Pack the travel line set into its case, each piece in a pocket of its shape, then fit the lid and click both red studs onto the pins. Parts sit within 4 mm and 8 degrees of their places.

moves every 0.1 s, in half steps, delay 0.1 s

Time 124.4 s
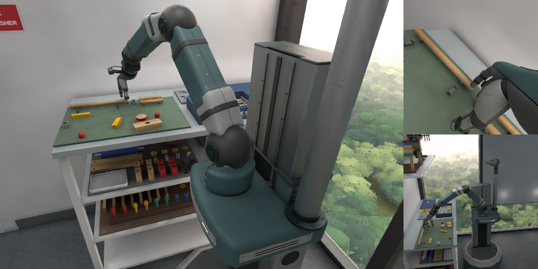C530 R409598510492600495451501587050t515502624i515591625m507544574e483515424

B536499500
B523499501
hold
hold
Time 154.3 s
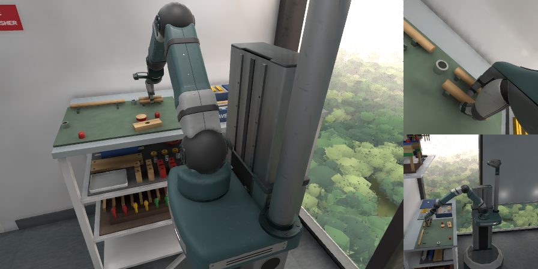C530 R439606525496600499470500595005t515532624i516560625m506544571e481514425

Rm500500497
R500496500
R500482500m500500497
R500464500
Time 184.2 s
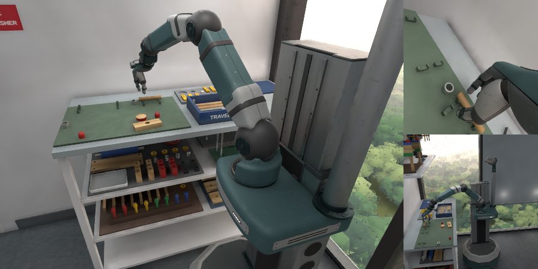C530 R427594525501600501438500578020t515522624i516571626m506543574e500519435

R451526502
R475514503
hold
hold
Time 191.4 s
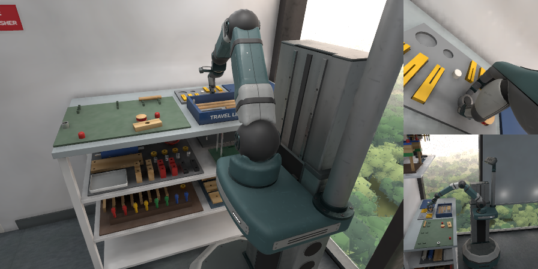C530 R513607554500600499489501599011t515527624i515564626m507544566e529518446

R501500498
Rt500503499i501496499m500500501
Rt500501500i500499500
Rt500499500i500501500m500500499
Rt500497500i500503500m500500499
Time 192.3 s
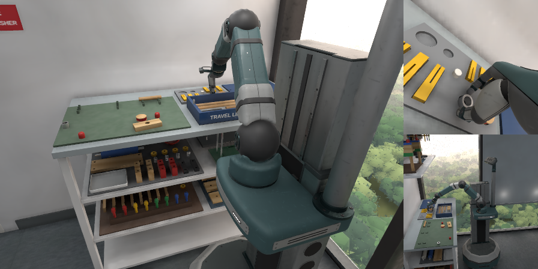C530 R513607553500600499489501599019t515522625i515569626m507544566e529518446

R500498500m499500506
R500486500m499500505
R500472500
R501462498m500500502
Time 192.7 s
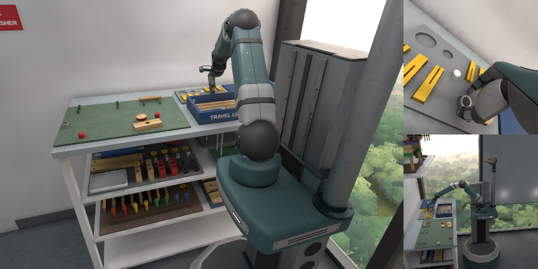C530 R513606553500600499489501599018t515523625i515570626m506543573e529518445

R500460500
R500474500
R498490499
hold
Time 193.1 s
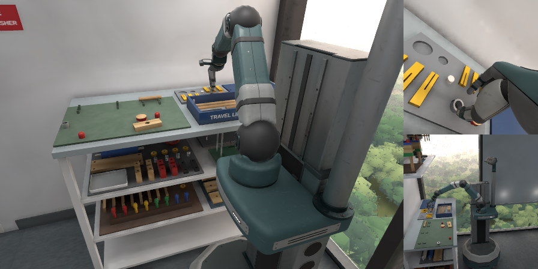C530 R513599553500600499489501599018t515523625i515570626m506543574e529516443

R500500500
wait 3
R502500501
hold
hold
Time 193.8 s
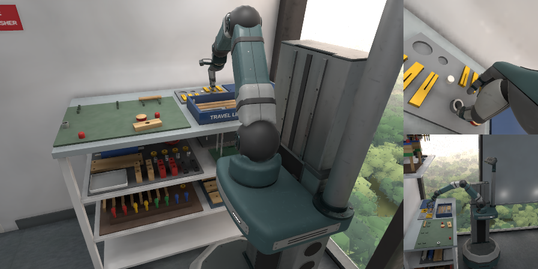C530 R513599553500600499490501599018t515523625i515570626m506543574e529516443

hold
R485472486502498501500t500490500i500510500
R467446470502494501500
R445446449500490500500
R430464435498486499500
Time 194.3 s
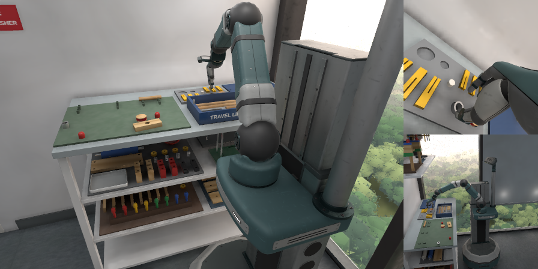C530 R510593550500600500488500599029t515517625i515577626m506543574e528513439

R420482428498484499500
R418494424500482500500
R416500423500482500500
R415500425500482500500
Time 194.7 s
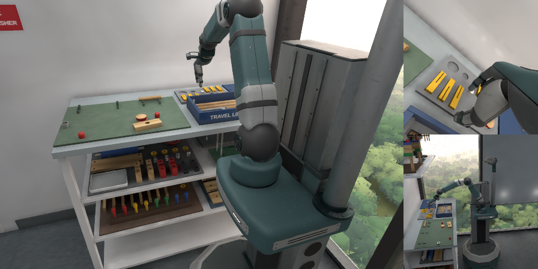C530 R494588535500600500476500597033t515514625i515580626m506543574e525506427

R413500424500480500500
R413500424498480499500
R412500423497478501500
R412500423499478502500
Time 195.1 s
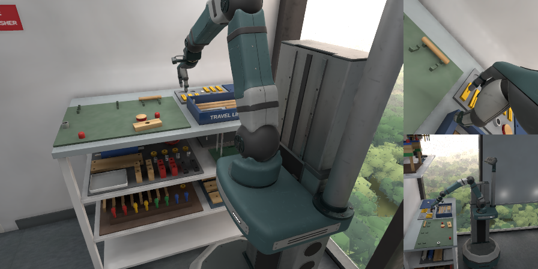C530 R477588519500600500461500592033t515514625i515580626m506543574e522502418

R412500423499478502500
R412502423499478502500
R414512422500478500500
R416520423500478500500
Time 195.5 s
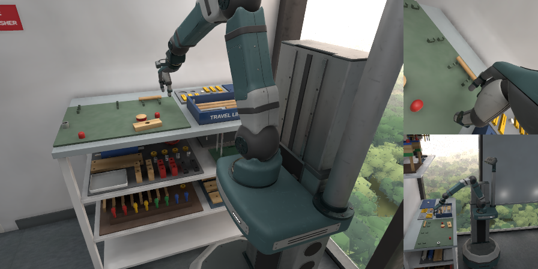C530 R458589502500600500447500585033t515514625i515580626m506543574e520500412

R418530427500478500500
R424540433500480500500
R440540445499484502500
R456532461499490502500
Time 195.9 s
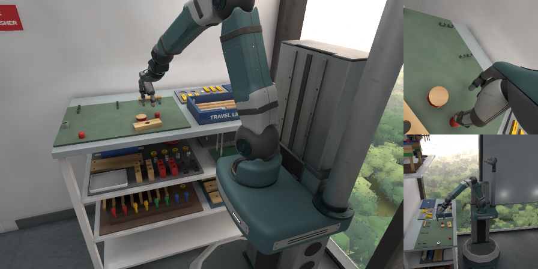C530 R442595487500600500433500574033t515514625i515580626m506543574e516501410

R476518478
R491506492500498500500
hold
hold
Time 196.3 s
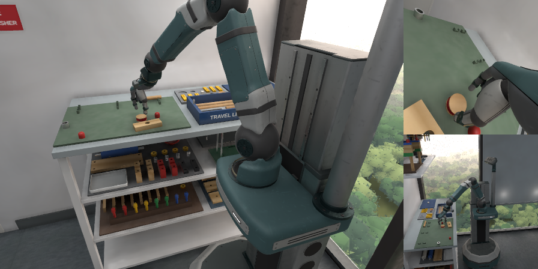C530 R436599482500600500430500571033t515514625i515580626m506543574e513502410

hold
hold
R498518499
R498534499
R500536500
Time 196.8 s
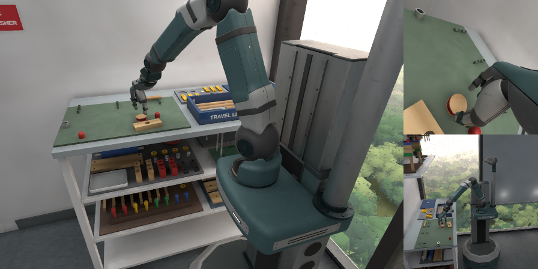C530 R436601482500600500430500571033t515514625i515580626m506543574e512502411

R502528501
R502516501
hold
R500500500
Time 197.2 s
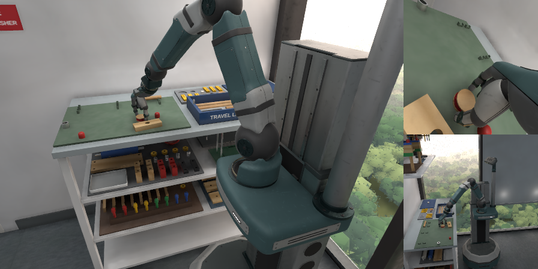C530 R436607482500600500430500571033t515514625i515580626m506543574e510503413

Rt500506500i500494500
hold
Ri500494500
Rt500504500i500493500
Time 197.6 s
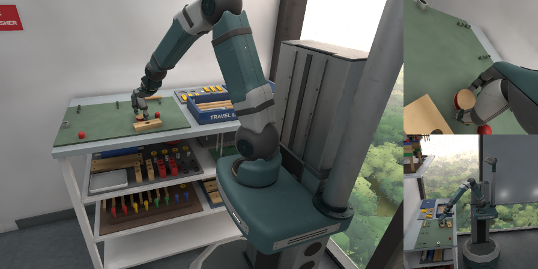C530 R436607482500600500430500571026t515518625i515575626m506543574e510503413

Rt500502500i500495499
Rt500506499i501492498m500500498
Rt500511498i501489497m500500497
Rm500500497
Rt501512498m500500497
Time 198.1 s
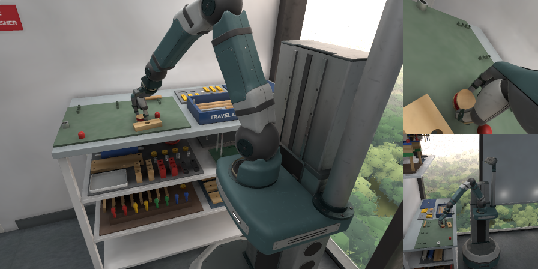C530 R436607482500600500430500571025t515518625i515572625m506544572e510503413

Ri501489498m500500497
Rm500500497
Rm500500497
hold
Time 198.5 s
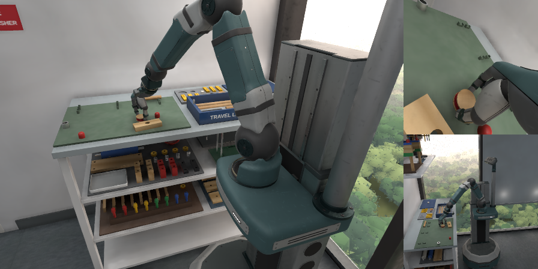C530 R436607482500600500430500571024t515519624i515573625m506544568e510503413

R498498499m500500497
R498488499
R500474500
R500464500t500511498m500501498
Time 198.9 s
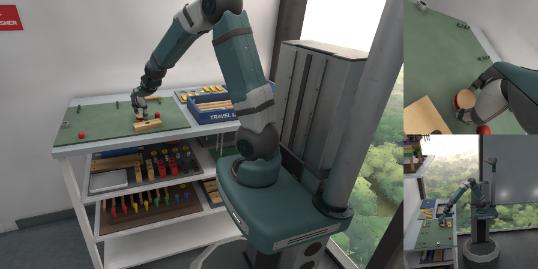C530 R436605482500600500430500571024t515519624i515573625m506544565e510503413

R500462500
R500474500
hold
hold
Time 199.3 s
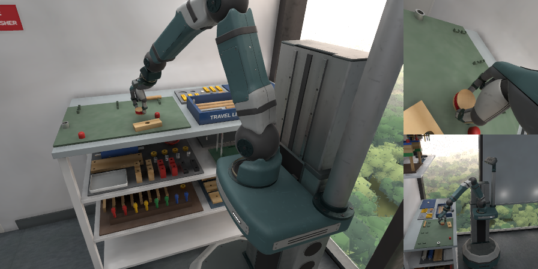C530 R436599482500600500430500571025t515519624i515573625m506545563e513502410

hold
R512488526500506500500
R526476557500512500500
R539480581498518499500
R545490594498520499500
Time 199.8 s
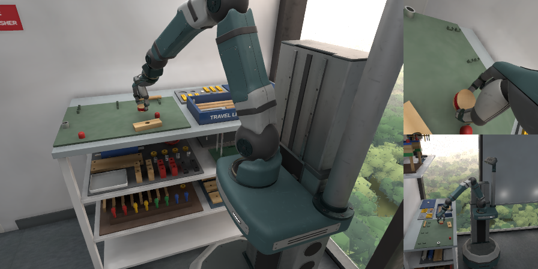C530 R439596488500600500433500574025t515519624i515573625m506545563e513502412

R546496600500520500500
R548498604502518501500
R549500602500518500500
R551500603500518500500
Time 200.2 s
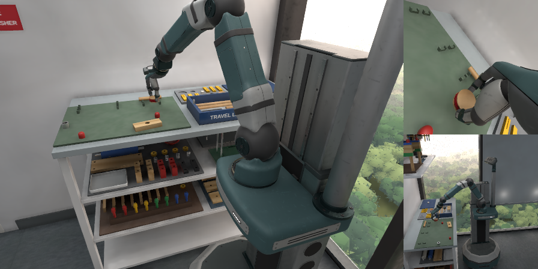C530 R448595509500600499444501583025t515519624i515573625m506545563e512506421

R551500603500518500500
R551500603502516501500
R551500603502516501500
R549500602500514500500
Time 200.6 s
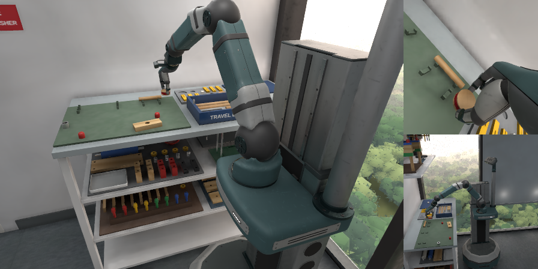C530 R458595531500600498456501590025t515519624i515573625m506545563e512512433

R547500601500514500500
R547502601502514501500
R548508596502512501500
R543518586500510500500
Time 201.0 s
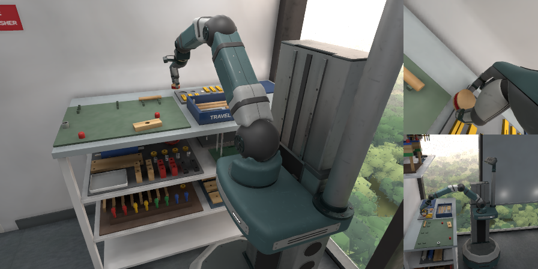C530 R468595553499600498466502594025t515519624i515573625m506545563e512524447

R527532555502506501500
R509542523
R504536505
R502528501500500500500
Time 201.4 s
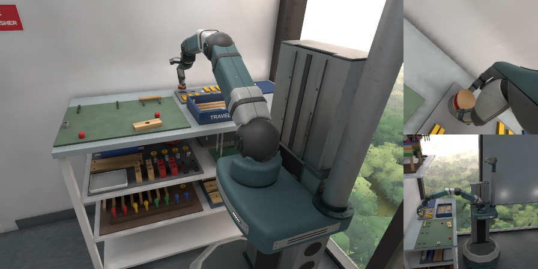C530 R473602566499600498471502596025t515519624i515573625m506545563e513535457

R501514498500500500500
R501504498
R500498500
hold
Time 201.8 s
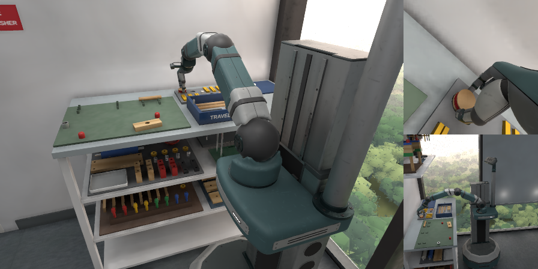C530 R474606565499600498471502596025t515519624i515573625m506545563e513536457

hold
R500500500
R500504500
R500508500
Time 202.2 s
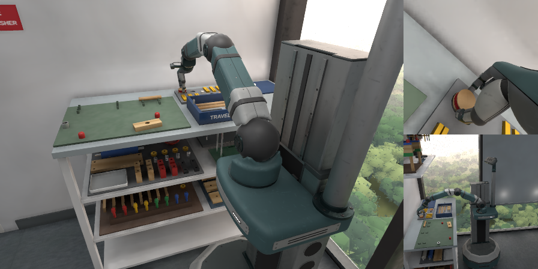C530 R474606566499600498471501596025t515519624i515573625m506545563e513536457

R500510500
hold
R500502500
hold
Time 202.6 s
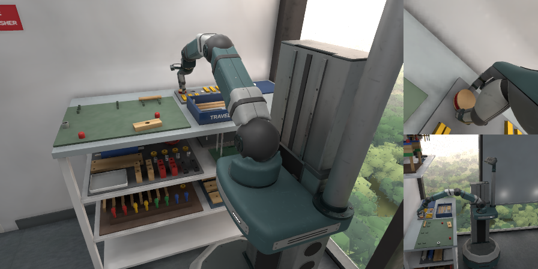C530 R474607566499600498471501596025t515519624i515573625m506545563e513537458

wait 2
Rt499509499i501492499
Rt500503500i501497500
Rt500499500i500501500
Rt501497500i500503500
Rt501497500
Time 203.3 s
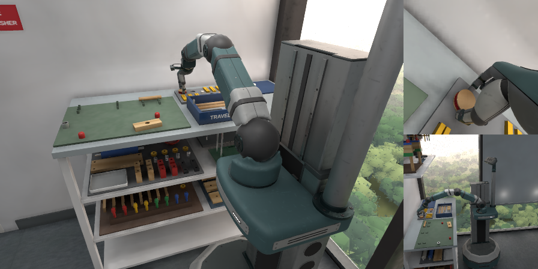C530 R474607566499600498471501596027t515518625i515574625m506545563e513537458

Rt500498500i500502500
Rm500499504
Ri500501500m500499507
R501498498i500501500m500499507
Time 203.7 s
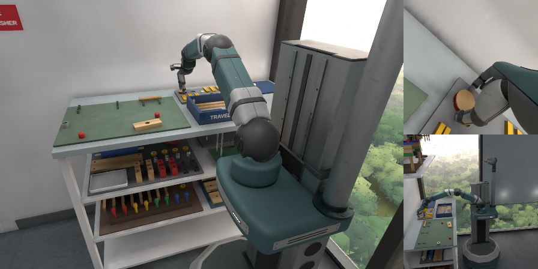C530 R474607566499600498471501596030t515515625i515577625m506544565e513537458

R501488498m500500506
R500474500m500500504
R500462500m500500503
R500458500t500501500
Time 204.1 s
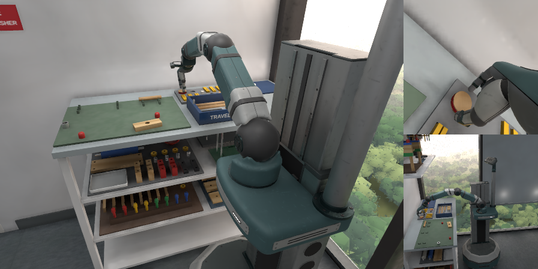C530 R474604566499600498471501596030t515515625i515577625m506543573e513536457

R500472500
hold
hold
hold
R493494470499500502500t500499500i500501500
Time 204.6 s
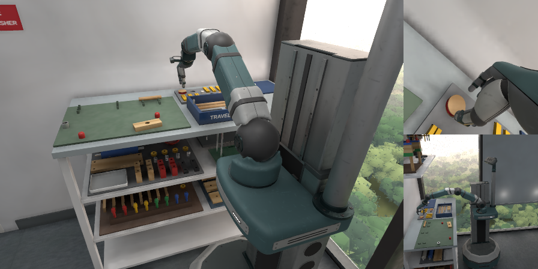C530 R474599566499600498471501596029t515516625i515577625m506543574e513535456

R485488438500500504500
R478486415501500506500
R474494406498500506500
R472498402498498506500
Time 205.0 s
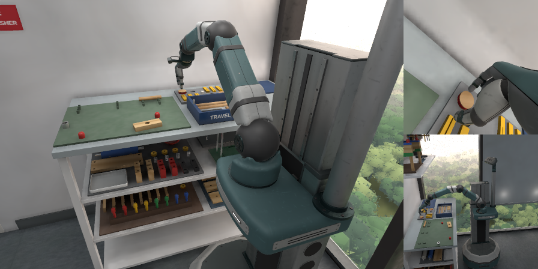C530 R471597554496600499471500596030t515515625i515578625m506543574e514524448

R471498399498498506500
R472500397497498505500
R470500398496498507500
R469500400496496507500
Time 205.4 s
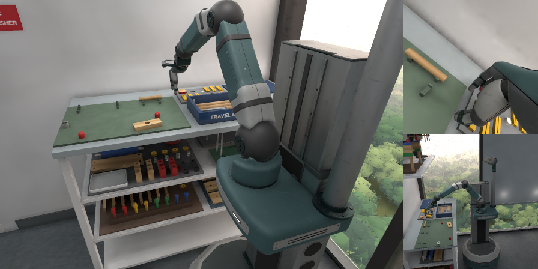C530 R465597533492600498470499595030t515515625i515578625m506543574e515511433

R469500400497496505500
R470500398497494505500
R470500398497494508500
R468500397496494507500
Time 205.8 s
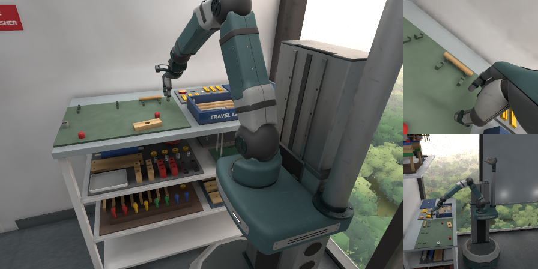C530 R459597511487599496467499594030t515515625i515578625m506543574e517504419

R467500399496492507500
R469500400496492507500
R470500398496490507500
R469502403497490505500
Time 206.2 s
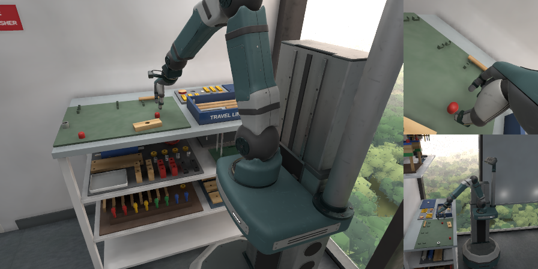C530 R453597489482598494462499593030t515515625i515578625m506543574e521499407

R471506408495490504500
R475512427495492504500
R481514448498494503500
R489510472
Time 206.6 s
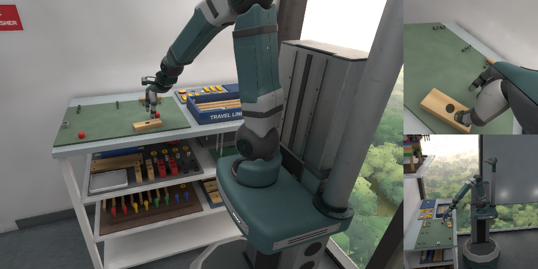C530 R448598470479597490456500590030t515515625i515578625m506543574e524497399

hold
R497500498
hold
R498500499500500500500
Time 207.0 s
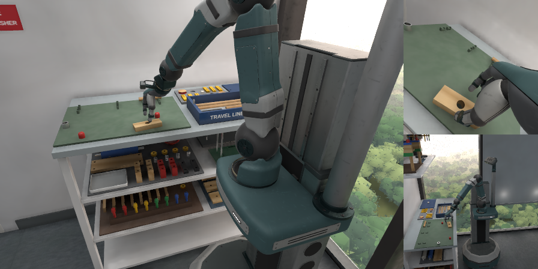C530 R446600466478597489454500589030t515515625i515578625m506543574e525497398

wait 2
R497498501
hold
R500500500
hold
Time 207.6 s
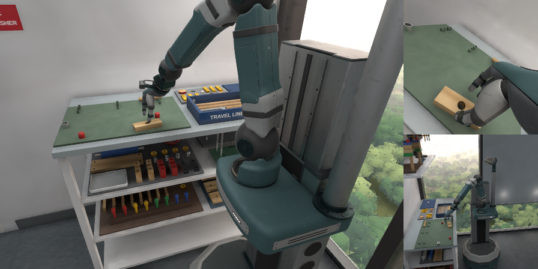C530 R446599466478597489454500589030t515515625i515578625m506543574e524497398

hold
R500516500
R500534500
R500536500
R500528500
